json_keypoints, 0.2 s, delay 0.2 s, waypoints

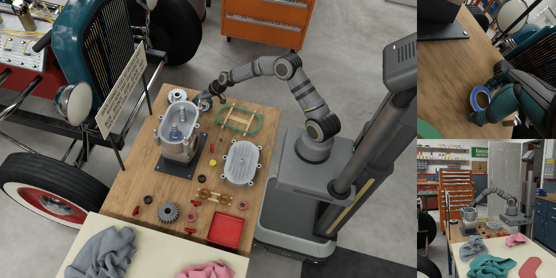R 589 -167 733, 0 0 -100, 98 17 0, 55, tips 13 6 105, 18 73 105, 3 73 106. Base. Camera 273 860 2028, 15 -54 -83, -96 -28 1
{"arm": {"points": [588.6, -166.6, 853.5, 551.6, -173.3, 733.5, 625.4, -160.3, 733.4], "thumb": [13.2, 5.6, 104.6], "index": [17.6, 73.4, 105.4], "middle": [3.3, 73.0, 105.7]}, "base": [0.0, 0.0, 0.000]}

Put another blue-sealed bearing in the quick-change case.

{"arm": {"points": [588.7, -166.6, 853.6, 554.4, -172.9, 733.6, 622.7, -160.8, 733.6], "thumb": [12.0, 6.9, 104.5], "index": [17.7, 70.1, 105.4], "middle": [3.3, 69.6, 105.8]}, "base": [-0.1, 0.4, -0.001]}
